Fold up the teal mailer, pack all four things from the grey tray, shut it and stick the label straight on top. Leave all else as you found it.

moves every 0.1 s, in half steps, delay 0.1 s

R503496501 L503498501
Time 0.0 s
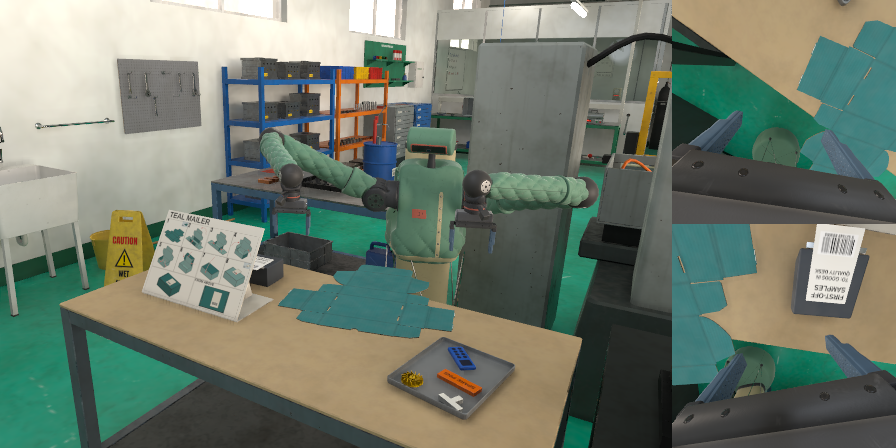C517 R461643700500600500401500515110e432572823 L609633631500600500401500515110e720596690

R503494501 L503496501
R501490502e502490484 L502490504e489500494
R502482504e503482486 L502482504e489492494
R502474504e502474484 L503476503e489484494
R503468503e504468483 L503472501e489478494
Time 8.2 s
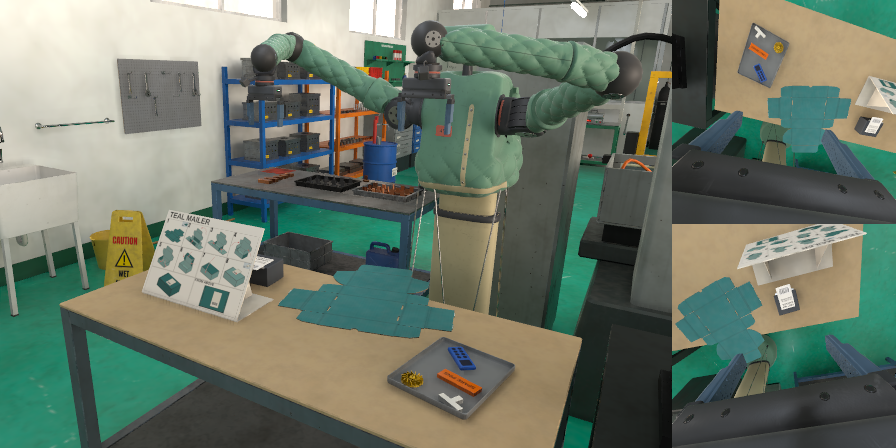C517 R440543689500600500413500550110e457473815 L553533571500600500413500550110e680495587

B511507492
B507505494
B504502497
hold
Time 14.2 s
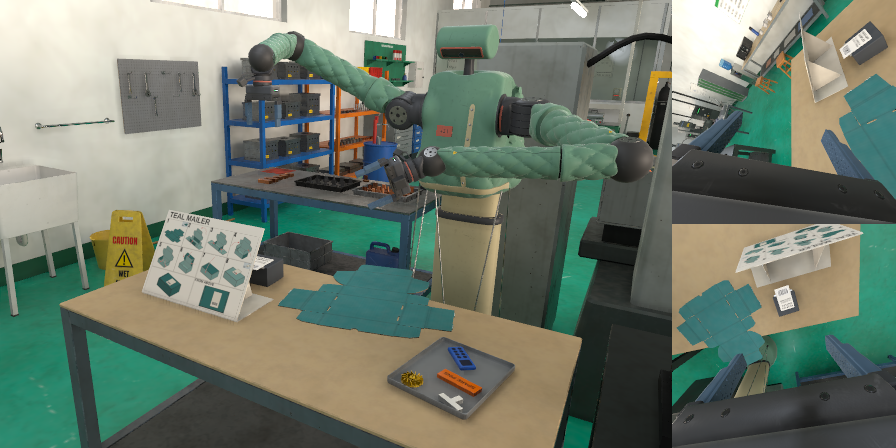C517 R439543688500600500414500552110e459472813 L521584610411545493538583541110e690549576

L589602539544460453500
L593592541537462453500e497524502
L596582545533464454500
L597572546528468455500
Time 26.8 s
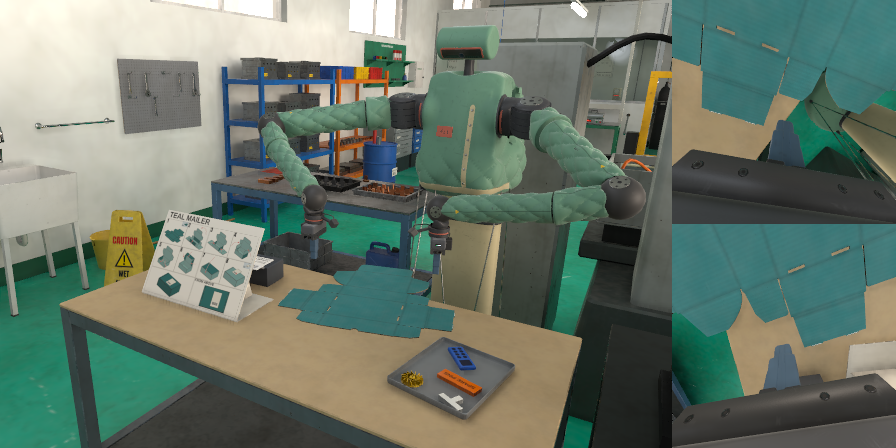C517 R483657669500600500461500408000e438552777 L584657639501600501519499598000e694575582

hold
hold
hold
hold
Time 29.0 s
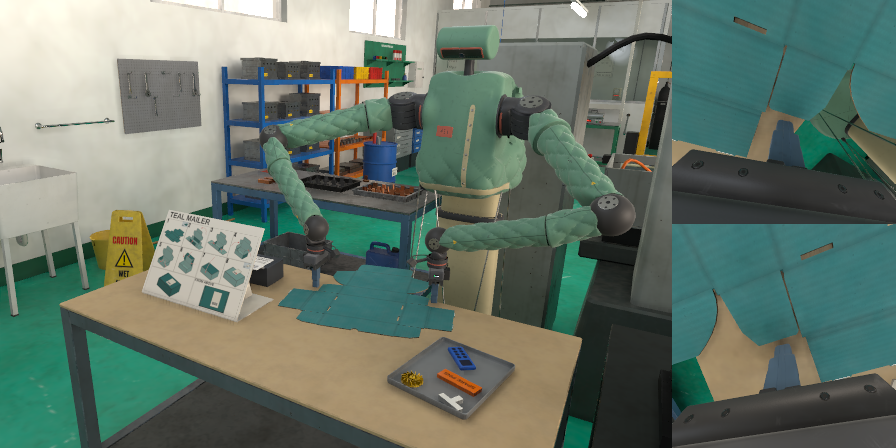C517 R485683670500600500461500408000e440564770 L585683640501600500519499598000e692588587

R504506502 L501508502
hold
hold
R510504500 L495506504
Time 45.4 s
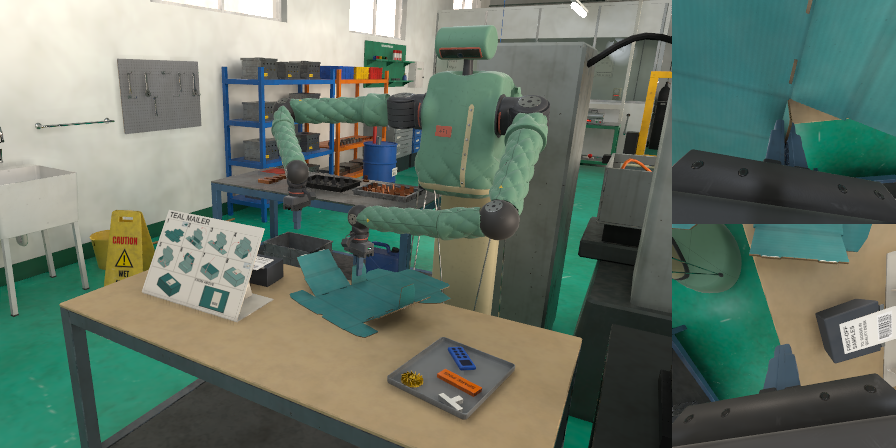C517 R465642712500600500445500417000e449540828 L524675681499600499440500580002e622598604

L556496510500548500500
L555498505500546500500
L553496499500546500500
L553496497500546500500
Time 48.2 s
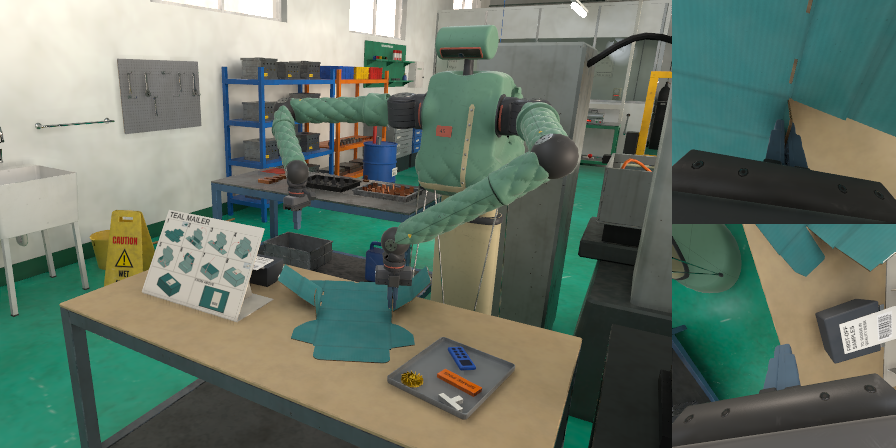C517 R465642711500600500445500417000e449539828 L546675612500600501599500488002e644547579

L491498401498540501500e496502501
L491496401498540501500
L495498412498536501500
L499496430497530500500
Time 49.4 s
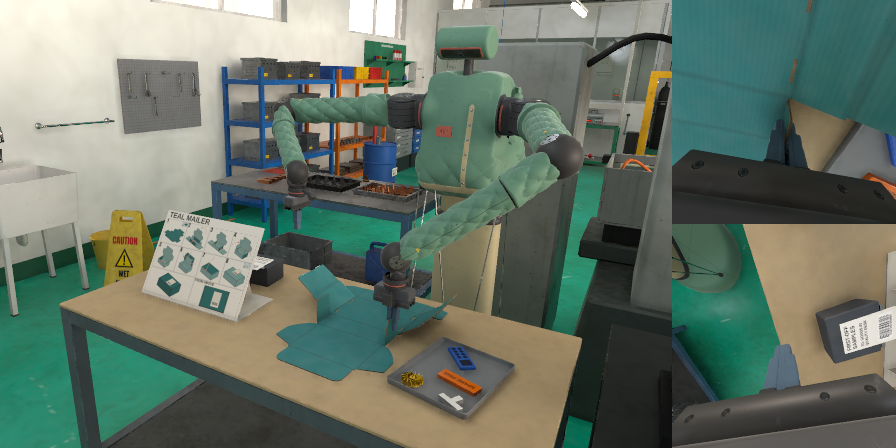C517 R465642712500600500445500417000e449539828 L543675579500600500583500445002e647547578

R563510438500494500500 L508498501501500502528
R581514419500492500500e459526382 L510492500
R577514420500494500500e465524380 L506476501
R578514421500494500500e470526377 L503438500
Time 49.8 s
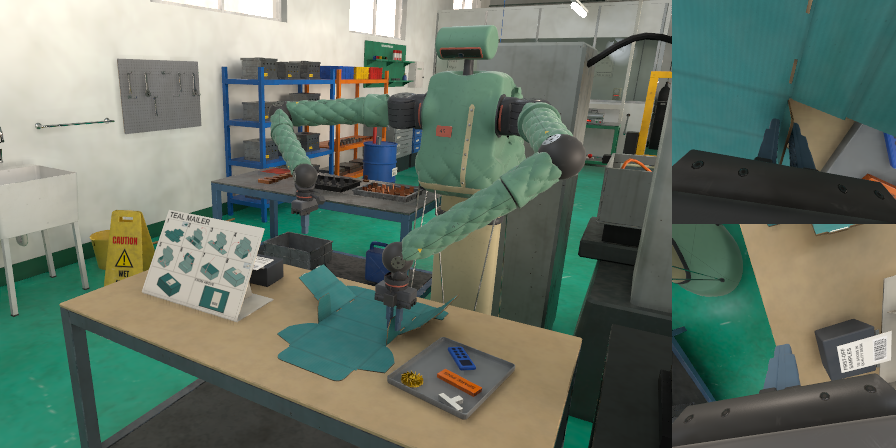C517 R475644701500600500447500415000e444543815 L544675579500600501583501445025e648547578

R579514423500494500500e475532377 L505404503500496500497
R578512424498494501500e483534374 L521396514500484500500
R576514425498494501500e488532375 L539412528500470500492
R576524425500494500500e493534374 L561444539502454499500
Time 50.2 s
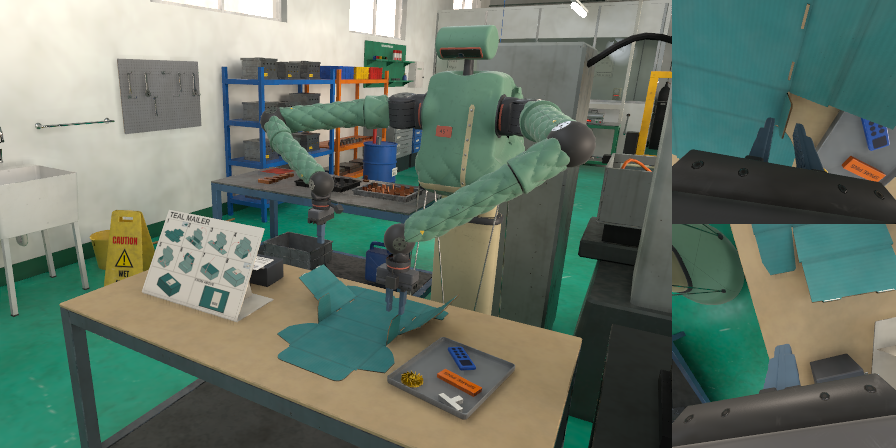C517 R490648685500600500451500413000e439548792 L545660580500600500586501449027e653536576

R568538434500494500500e502540382 L573474547502442499496
R545568454e505544409 L582494553502434499500
R521584481 L579494552500434500495
R506568498 L582494556500434500500e552500498
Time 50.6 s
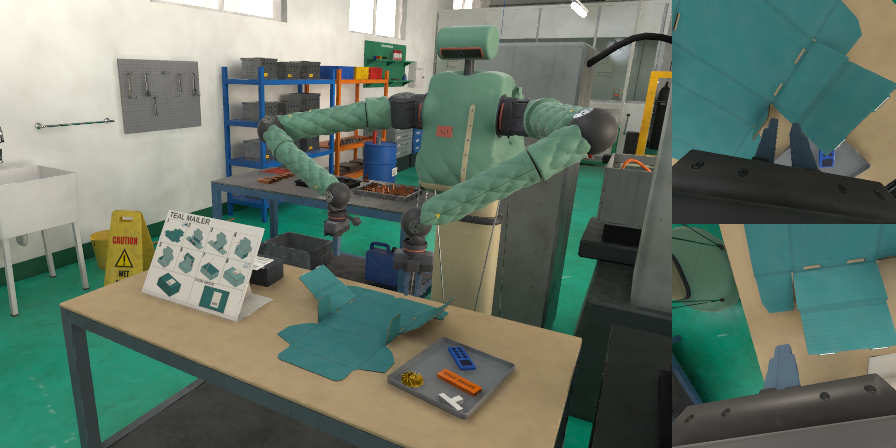C517 R503656672499600500454500411000e439555770 L558652588500600500599501484018e665529575

R502528503 L579494555500436500496e550500499
L579494555502436499500e553504499
L582498553502434499500e554512501
Re501502489 L581512551502434499500e560530502
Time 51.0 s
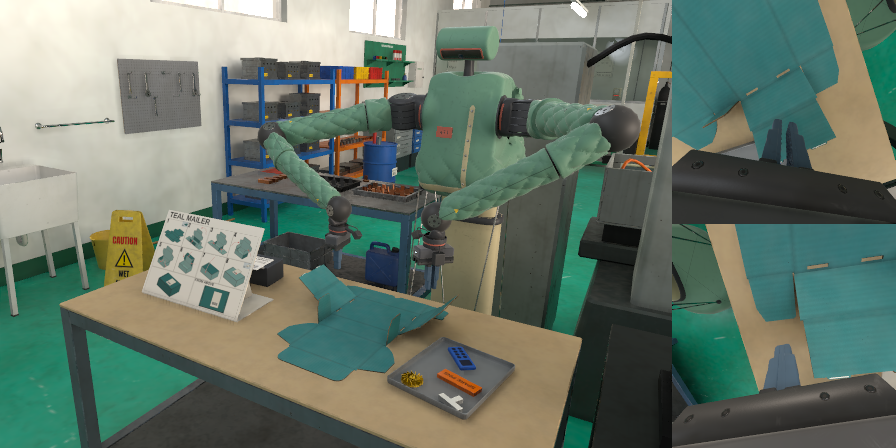C517 R504666671500600500454500411000e439560767 L574651599499600500595501530008e679528575

Re501504489 L579532550502436499492e572570505
R502498499 L570556544500442500500e563584506
L561574539500452500500
L535558526500472500500
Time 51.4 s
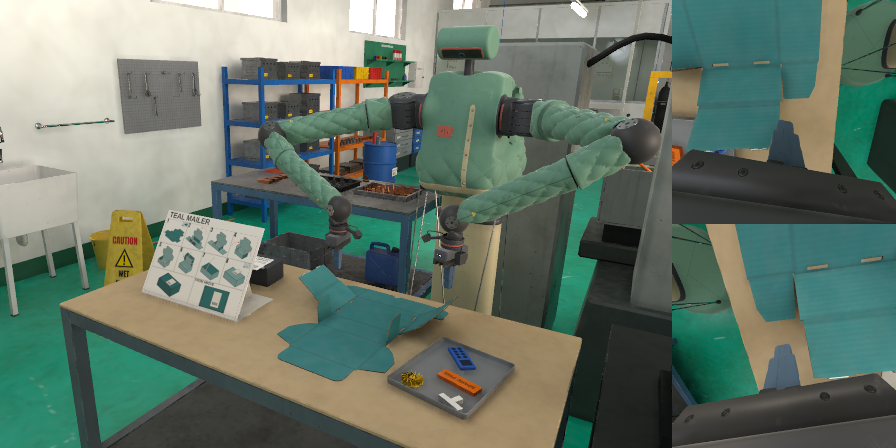C517 R504665671499600500454500411000e439560767 L590657609499600500573500569000e693538576

L513526510
L502504503500498500500
L502500503
hold
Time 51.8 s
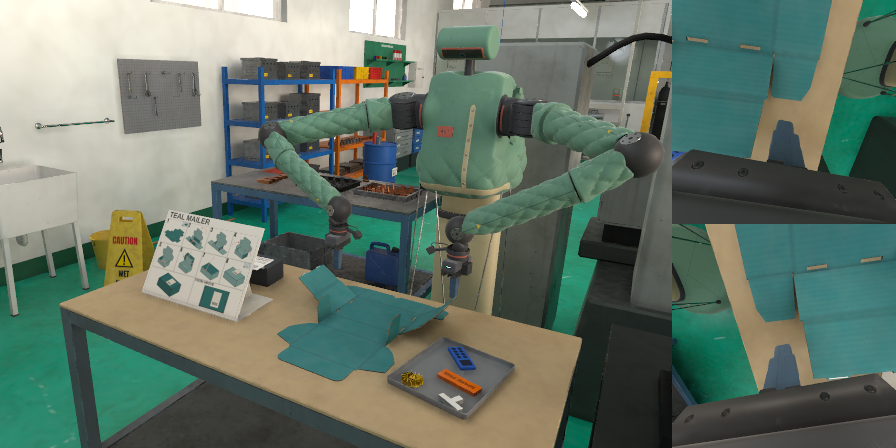C517 R504666671499600500454500411000e439560767 L594665612499600500563500577000e696545576

hold
R506522501 L504524499
R507548499 L506550501
R506564501 L505564503
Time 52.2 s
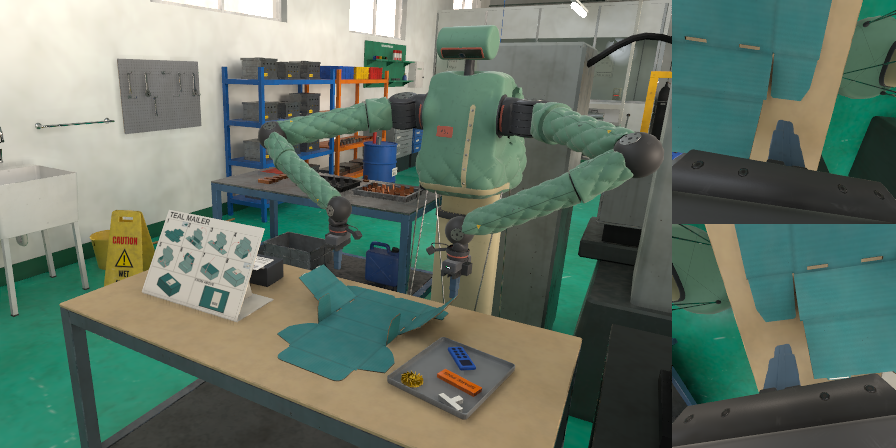C517 R504667671499600500454500411000e440560767 L594667612500600500563500577000e696546576

R504560499 L501560502
R507548499 L500548503e476530501
R507530499 L499532506e477520500
R507522499 L498520504
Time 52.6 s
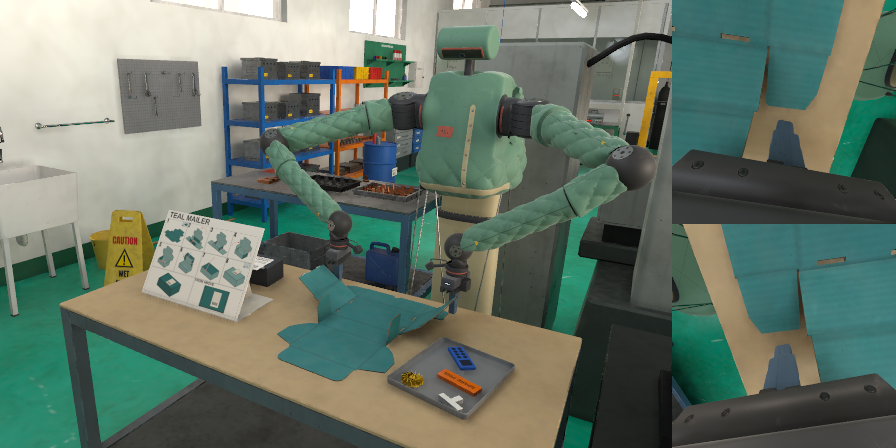C517 R505680671500600500454500411000e441567763 L594680613500600501563500577000e693553577

R507520499 L499518506
R508514497e504508479 L498514504
R508510497e502504480 L497512505
R508504497 L495506504
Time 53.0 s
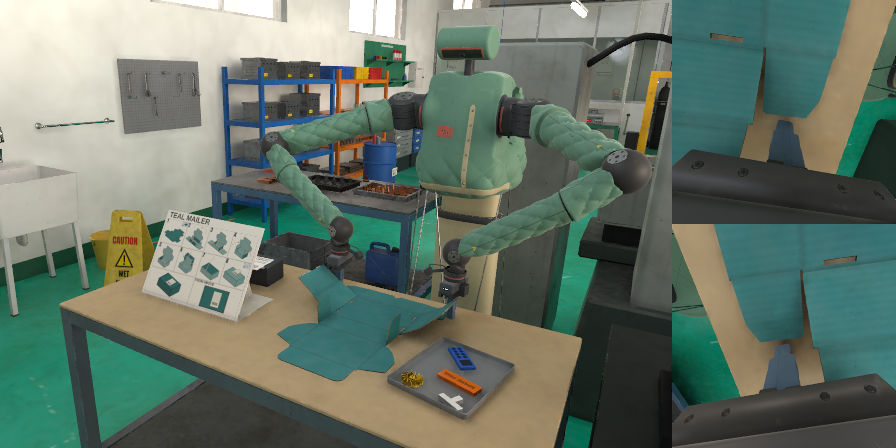C517 R506684670500600500454500411000e442569761 L593684614500600500563500577000e690556577

R509504495 L492504506
R512504493 L491504507
R514504492499500498500 L489504506
R514502492 L491502505
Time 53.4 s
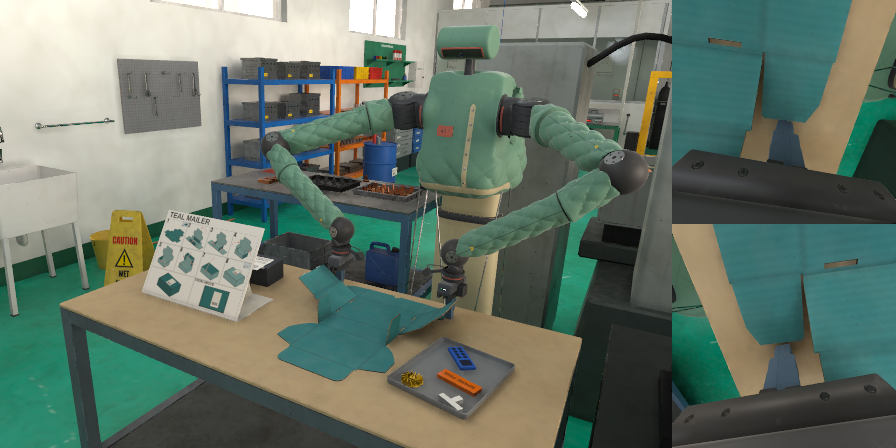C517 R507684670499600500454500411000e442569760 L592684614500600500563500577000e688557577

R514500492 L494500505
R515498493495500494500 L494498505503500508500
R515494493490498487500 L492496506508500514500
R515492493486498478500 L492492509513500523500
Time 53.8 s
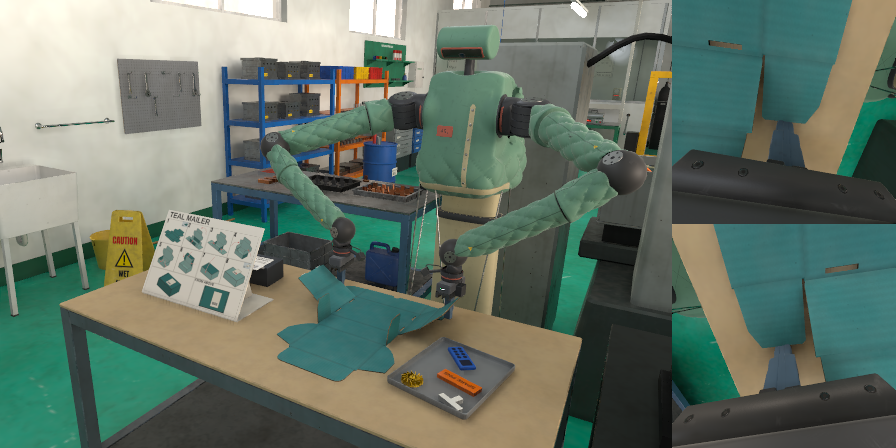C517 R507684669500600500454500411000e442569759 L592684614500600500563500578000e688557577

R517488492481500472500 L490488510518500529500
R521484491479502470500 L487484513519498531500
R526478487479504470500 L482480516518496529500e540508509
R532474483483506472500 L474476523518496526500
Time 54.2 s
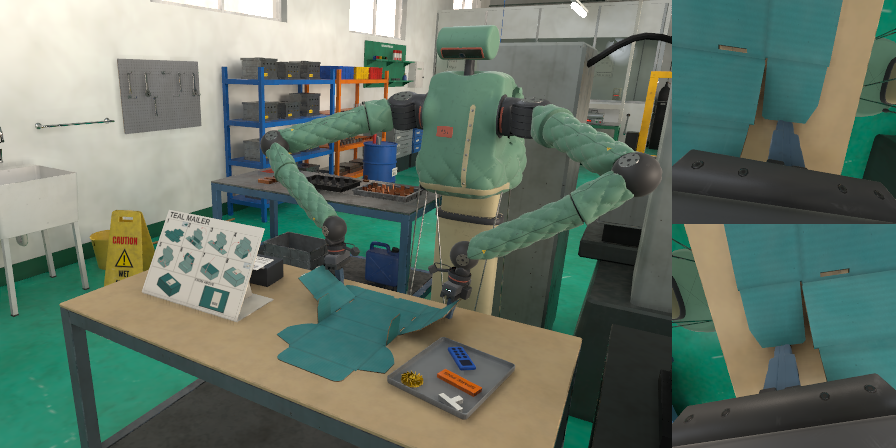C517 R507683669514599490453498412000e441568769 L592683614485598510562502578000e700558579

R536474482487506477500 L468474525517494522500
R544472476493508485500 L461472528513492513500
R539468475499508493500 L463468524507490505500
R543464471500508497500e501500459 L459464529503492500500
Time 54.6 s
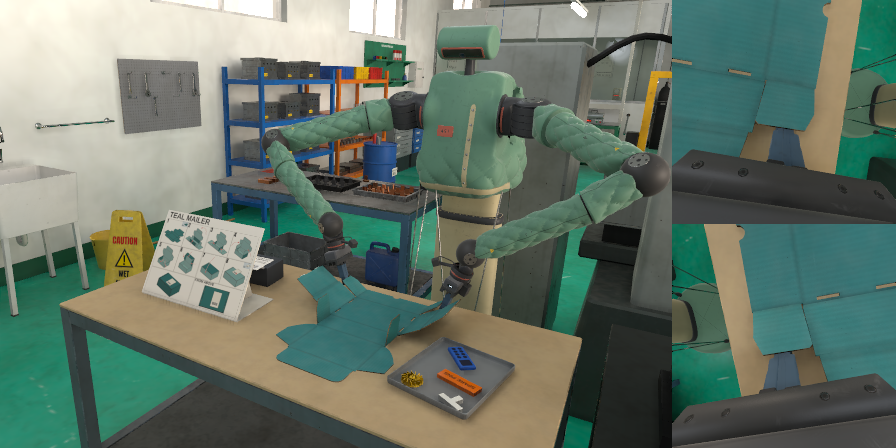C517 R513678666527594482449498414000e441568773 L586678618472594518558502581000e705559580

R549470472500506497500 L456470534
R536482482 L468482525500498500500
R518492494
hold
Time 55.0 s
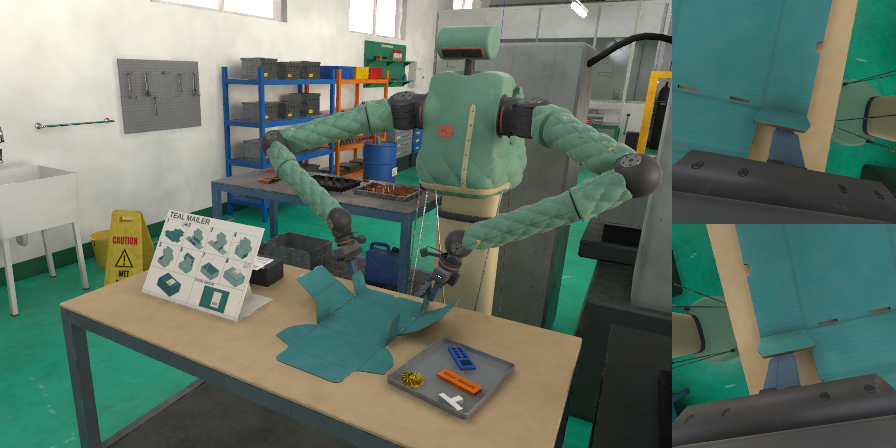C517 R521673661529594481445500416000e441569767 L578673623471594518555500584000e699559579

hold
L502496503
hold
hold
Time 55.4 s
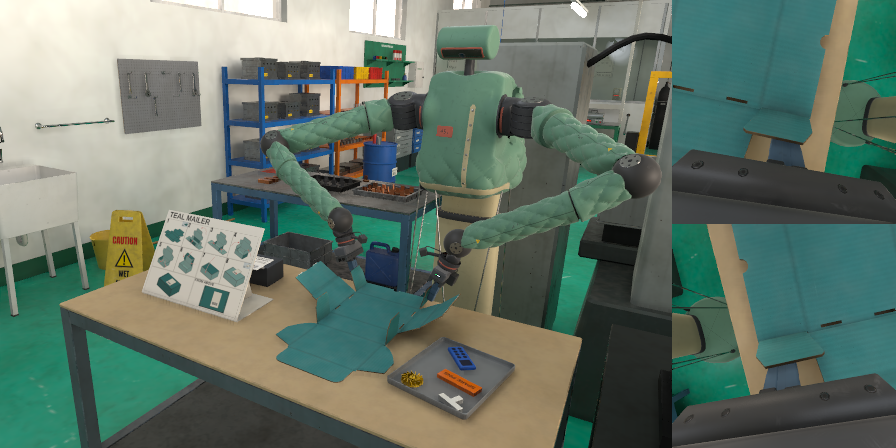C517 R521672661529594481445500416000e442569767 L578672623471594518555500584000e699559579

R528498483 L475498517e461506495
R553502467 L450502534e434514493
R563514461 L442514540
R580522453 L428522551
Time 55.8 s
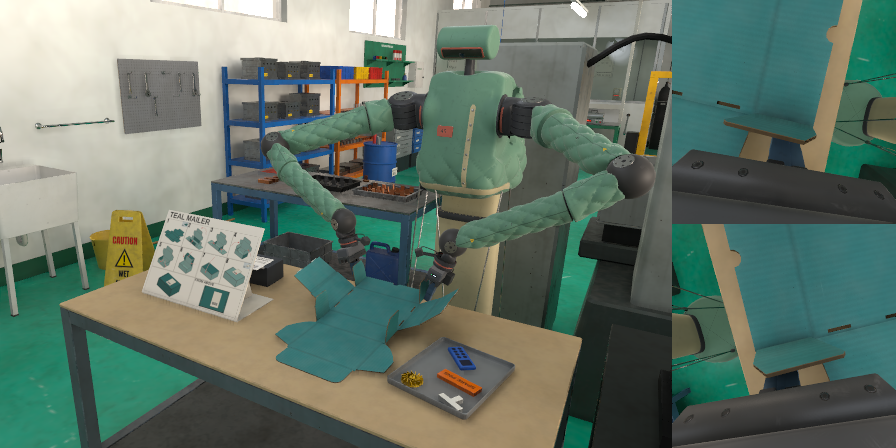C517 R523673659526595483444500417000e442570763 L576673625473595517554500584000e694559578

R501500502500500500510 L503502500500500500500
R503500500500500500505
hold
L500498503
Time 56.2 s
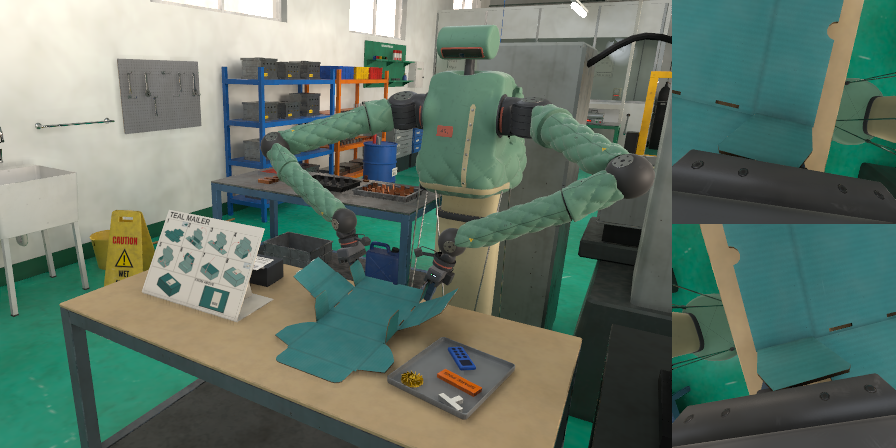C517 R523673659525595483444500417010e442570763 L576673624474595516554500584000e694559578

hold
hold
R506508501 L500508503
R506520501 L500520503
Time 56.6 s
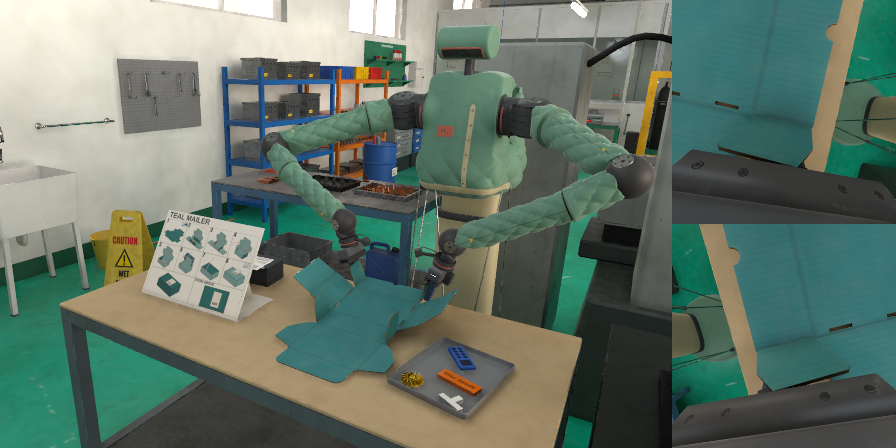C517 R523674659526595483444500417000e442570763 L576673624474595517554500584000e694559578

R506528501 L500530503
R506530501 L500532503
R506528501 L500528503
R506520501 L500520503
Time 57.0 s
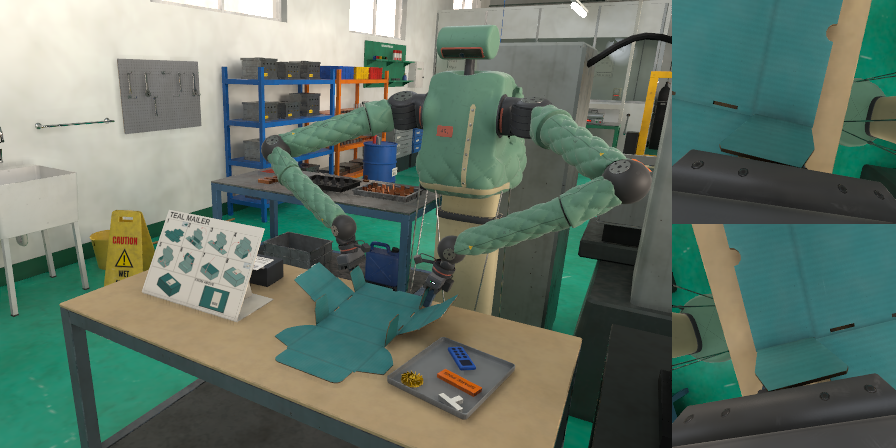C517 R523679659526595483444500417000e443573762 L576679624474595517554500584000e693563579

R501512502 L504512502
R500506503 L506506501
R494492502499498498500 L508492494
R490476503 L510476487e503478495
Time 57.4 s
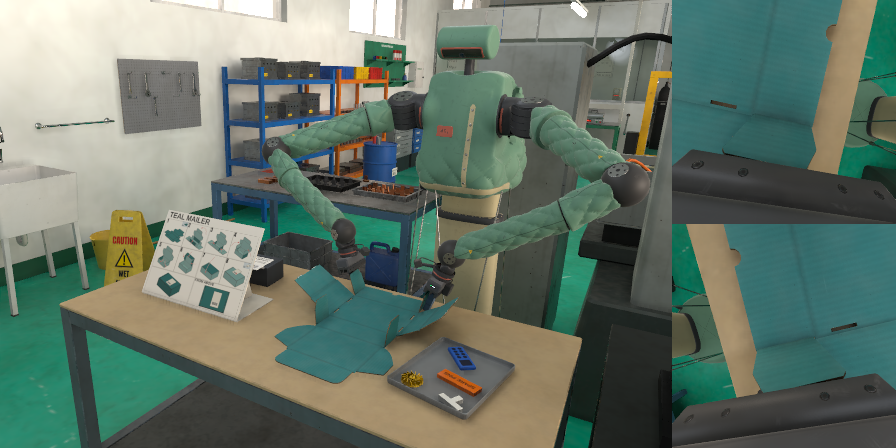C517 R522682659526595483444500417000e444574762 L576682624473595517554500584000e693565579

R485460504498498497500 L513458485501502502500
R485452507e491472515 L513452487502502503500
R487456505498500497500e491472512 L511458489504500505500
R492468503498500497500 L508470494
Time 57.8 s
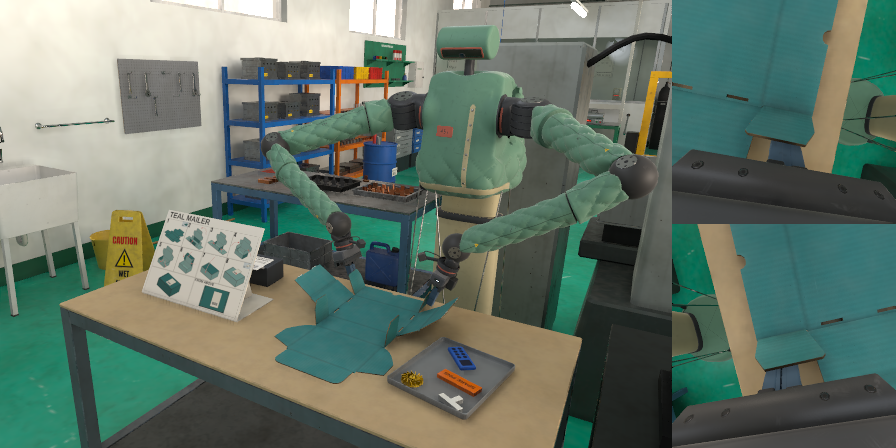C517 R519675660528594482445500416000e442570766 L578675621472594518555500584000e696559578

R497484502 L506484498501500502500
R501492502499500498500
R503498500
hold
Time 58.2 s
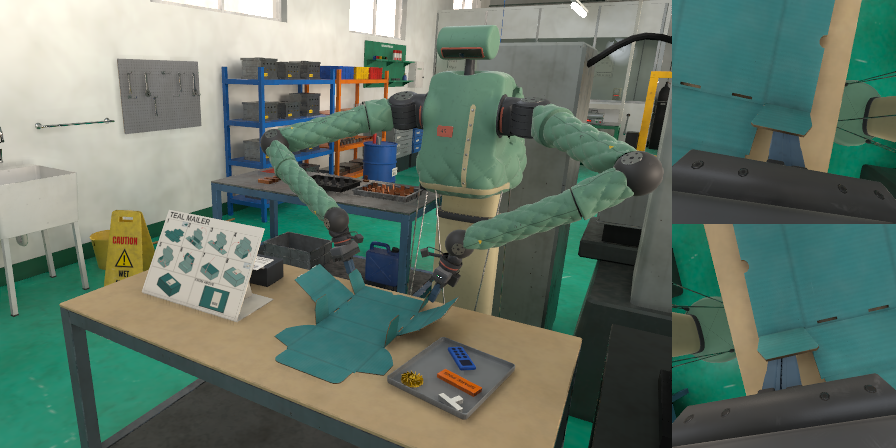C517 R518672660529594481445500416000e441567768 L578672620471594519554500584000e699557579

hold
hold
R501492494500498500500 L494494505500498500500
R500490484500496500500 L482490506
R505488481 L478490507500498500500
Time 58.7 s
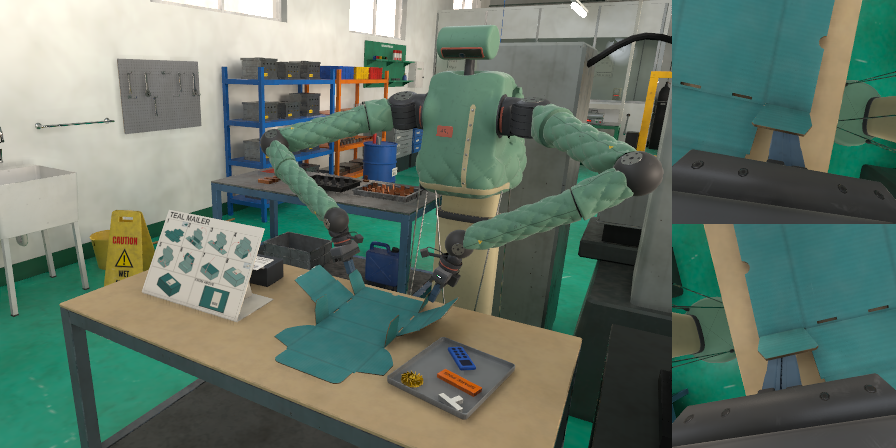C517 R518672660530594481446500416000e441567768 L578672621471594519554500584000e699557579

R510492484 L481492505
R511494491 L488494504
hold
hold
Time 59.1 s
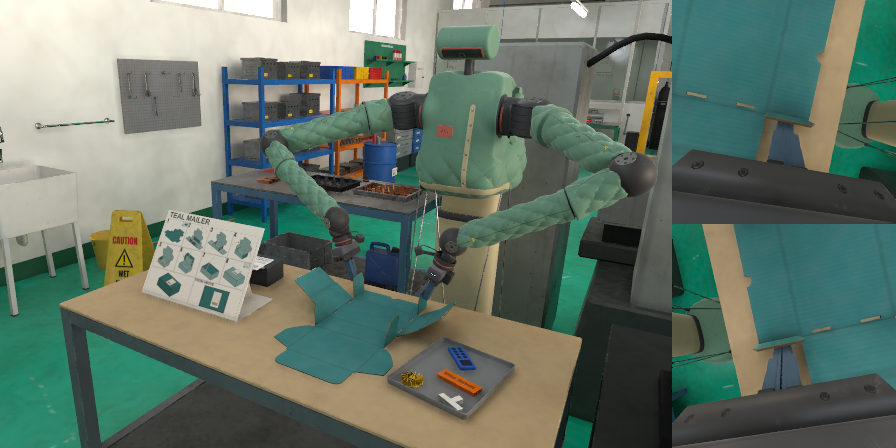C517 R519671656530594481447500415000e441568764 L574671621471594519553500585000e695558578

hold
hold
hold
R525506486 L481506515
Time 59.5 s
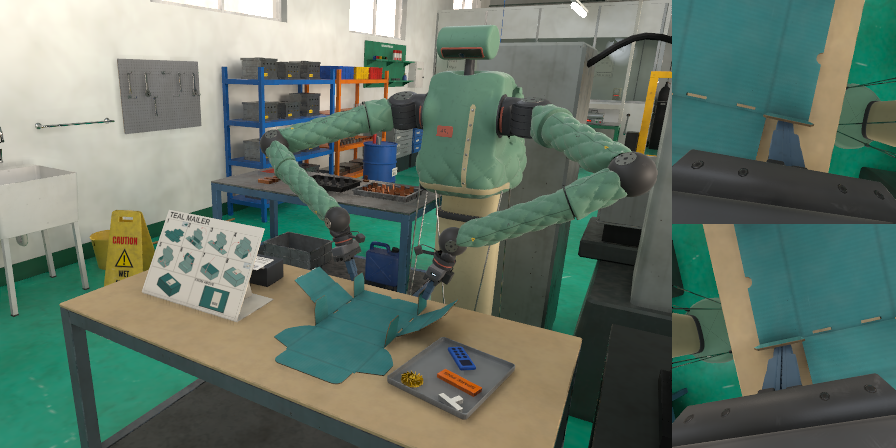C517 R519670656530594481447500415000e441568765 L574671622471594519553500585000e695558578

R547514473 L461512528
R558524467 L449524535e430530499
R551528471 L453530531e433532502
R541530478 L465534527e447532503
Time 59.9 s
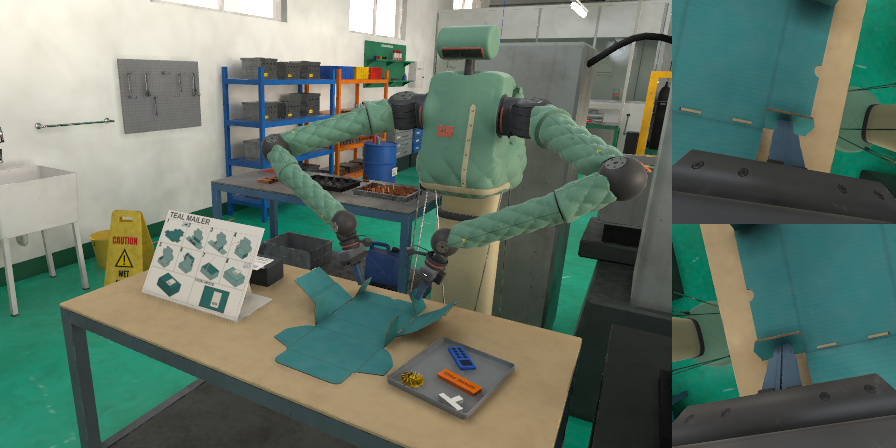C517 R526674652530594481447500415000e443572757 L567673626471594519553500585000e687561578

R529530485 L478528520e461528505
R519522492 L489522511e475522504
R512514496 L493516508500500503500e482516504
R504510499 L500512503
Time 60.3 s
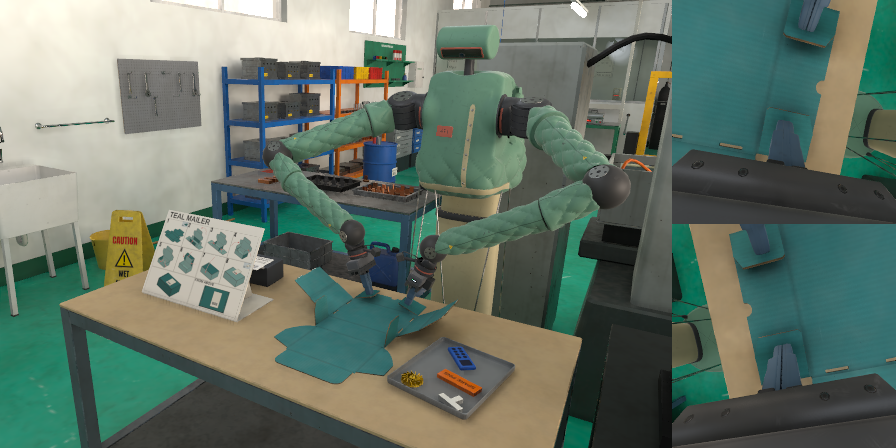C517 R532680648530594481447500415000e446577750 L561680630471594519553500585000e680567579

R501504502501500502500 L504502499500500500500
R490472510505500506500 L517464489496500495500
R481436518507500512508e488460497 L524424476494500492519
R480410520509500518500e484444492 L509404463494500492500
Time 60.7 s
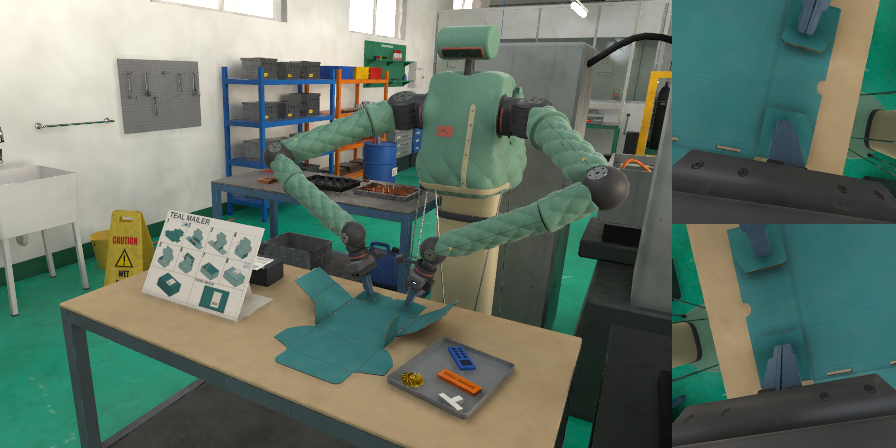C517 R532680648529594483447501415000e446577750 L562680629471594518553500585000e680566578

R498412517510500520540 L483420452497500492540
R526440495511500524540 L450462443498500494540
R549476472509500528540 L427500433498500497540e429500500
R560508456509500531540 L416528431499500498540e417516504
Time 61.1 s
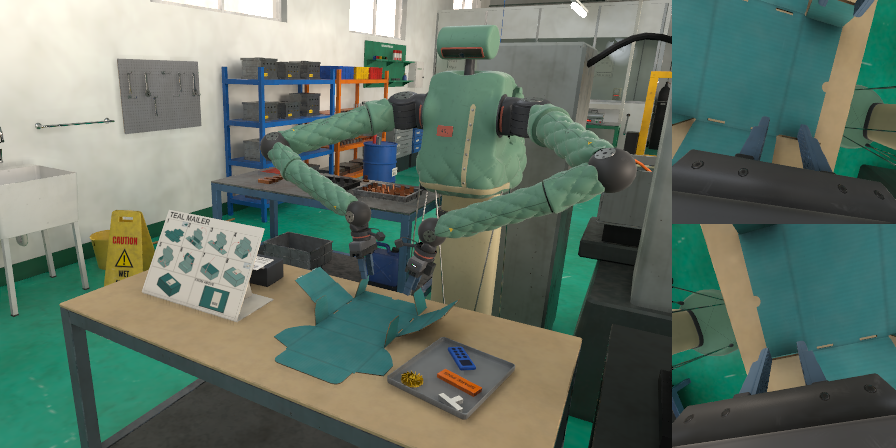C517 R531664651516598488446499416044e444568746 L559665620476596515553500585048e679555576

R555528460508502527540 L424538435499500498540e421528509
R539550475505502516526 L450558458499500498522e436542512
R518560494501502507500 L476570483e455552514
R505552506500504503500 L494558499e474546513
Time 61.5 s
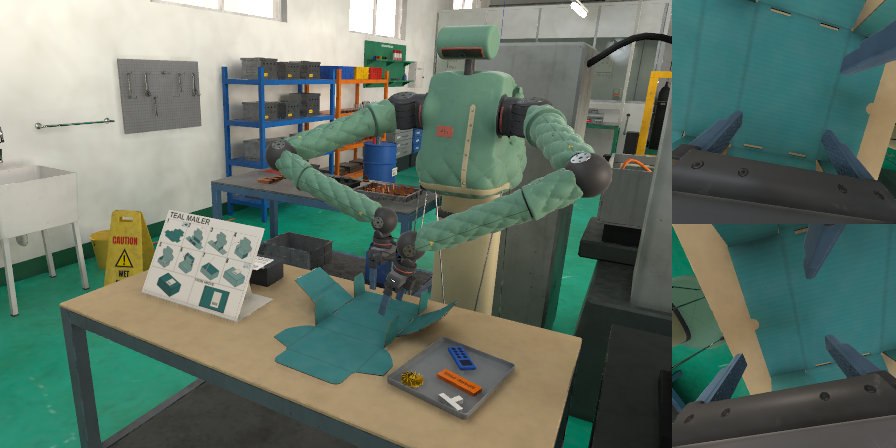C517 R541670643498600494447494416109e452573725 L543673607478596515554499584110e664559577

R501532507498506501500 L501536504e485532510
R498520504500508500500 L504520502
R497514502500510500500 L503516500
R499510498 L502512499
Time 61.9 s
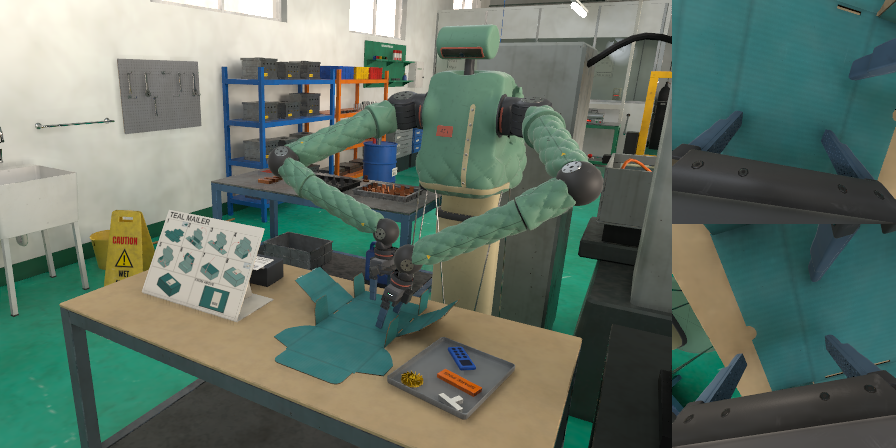C517 R541678644497600494443493418109e454578724 L542683607478596514553500585110e662564579

R499508498 L502516499
R500506497 L502518499
R500502500
hold
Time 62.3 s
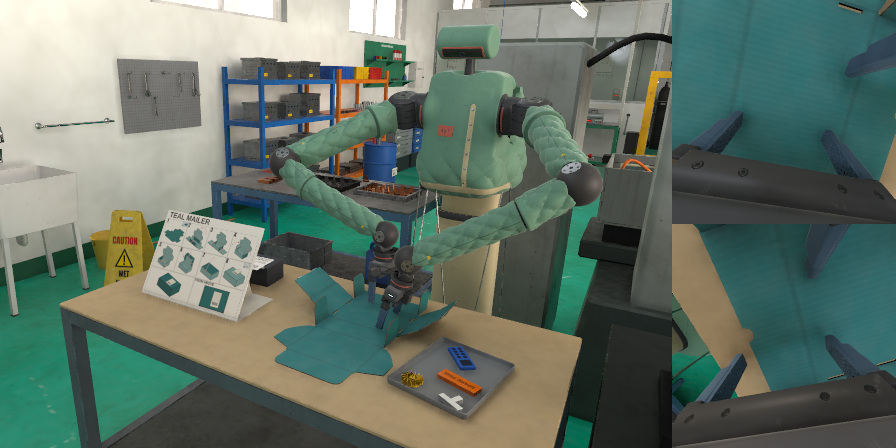C517 R541680643497600494441493420109e455580724 L542683607477596514553500585110e662565579

hold
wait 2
R500504497
R501512494
R501514494
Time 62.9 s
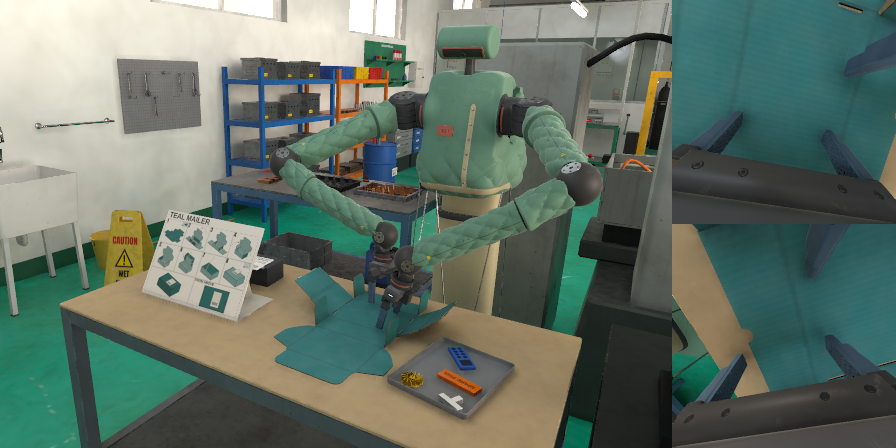C517 R540681643497600494441493420109e455580724 L542683607478596514553500585110e661565579

R499510496
R495504494
R491502489
R488502484
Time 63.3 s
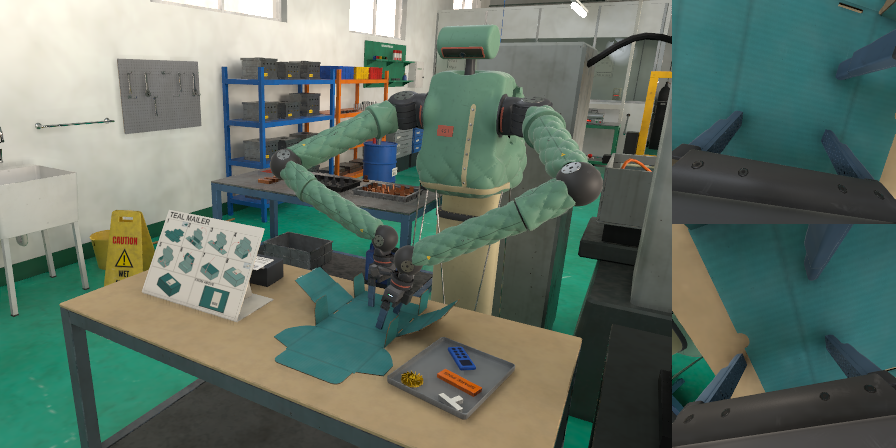C517 R540683642498600495441494419110e455581723 L542683607478596514553500585110e661565579

R490500485494500499500
R493498488490500490500
R494496489482500481500e482500545
R495496491477498474500e479502557
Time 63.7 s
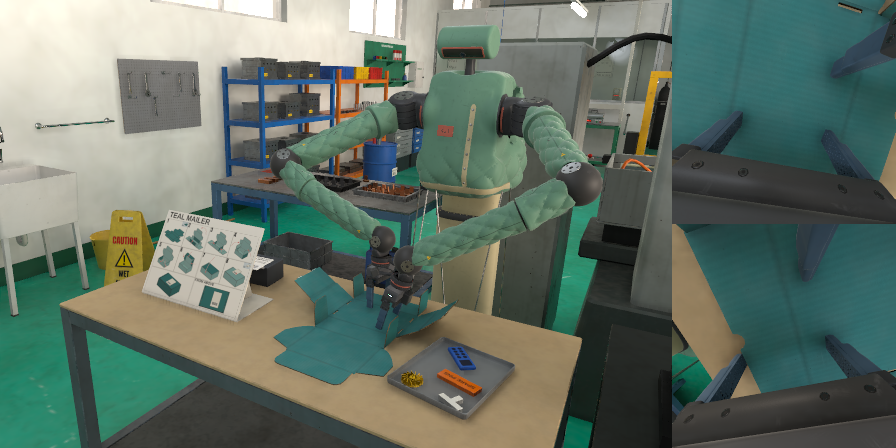C517 R539683640501600494441496419110e455581725 L542683606478596514553500585110e661565579

R498494491476494476500e482504555
R503490490479482486500e488496530
R509484488480472500500e495492506
R510474490475474514500e497492500
